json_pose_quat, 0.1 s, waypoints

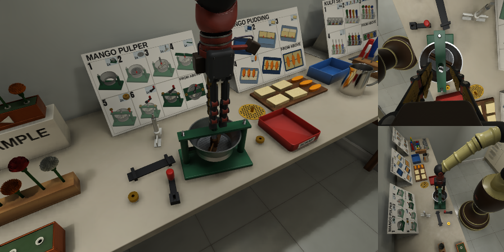R 630 -27 178, 0 0 -100, 99 -17 0, 48. Base. Camera 256 168 506, 72 -24 -65, -37 -93 -7
{"arm": {"position": [0.630, -0.027, 0.178], "rotation": [0.001, -0.766, -0.643, -0.001], "gripper": 0.048}, "base": [0.000, 0.000, 0.000]}

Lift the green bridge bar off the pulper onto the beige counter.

{"arm": {"position": [0.632, -0.028, 0.158], "rotation": [-0.001, -0.768, -0.641, -0.003]}}
